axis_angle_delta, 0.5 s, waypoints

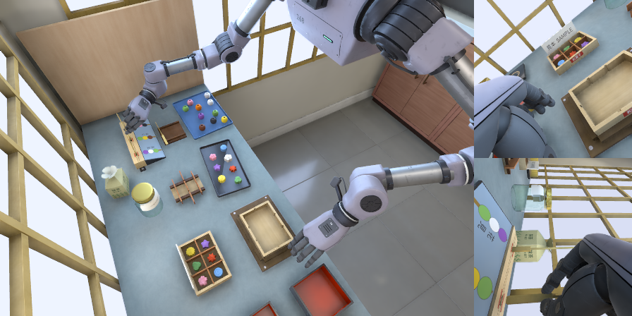R 664 -284 897, 87 7 -50, 13 92 36, 0, tips 14 36 124, 21 54 126, 5 45 62, -12 43 56, -28 40 51. L 307 400 907, 0 0 -100, -100 0 0, 96, tips 15 12 123, 26 -105 124, 5 -106 125, -16 -106 122, -40 -102 103. Base. Camera 598 536 1654, -26 -53 -81, -88 47 -2

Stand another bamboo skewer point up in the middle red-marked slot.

right position: 0.1 0.0 -1.2; rotation: 0.99 -0.15 -0.05 0.4; thumb: 0.3 1.1 -0.4; index: -0.1 -1.1 -0.5; ring: 0.0 0.0 0.0; little: 0.0 0.0 0.0
left position: 0.0 0.0 0.0
